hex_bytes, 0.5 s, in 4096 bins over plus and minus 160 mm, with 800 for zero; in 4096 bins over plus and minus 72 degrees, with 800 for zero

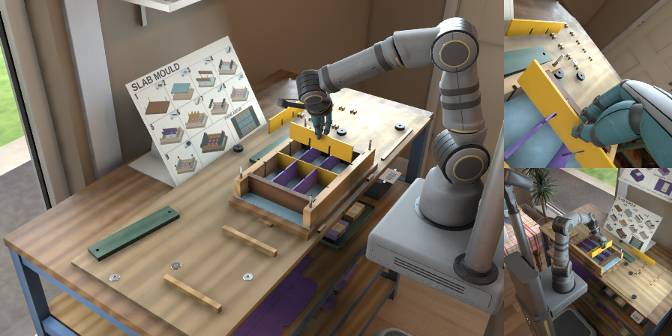R 174 736 1244, 2 100 2, 47 -3 88, 0, tips 15 34 105, 18 47 105, 3 45 105. Base. Camera 879, 0 56 83, 100 1 0

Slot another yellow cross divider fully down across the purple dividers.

8037FE86D7F17FB7EEFFF800800800800800800800800800800800800
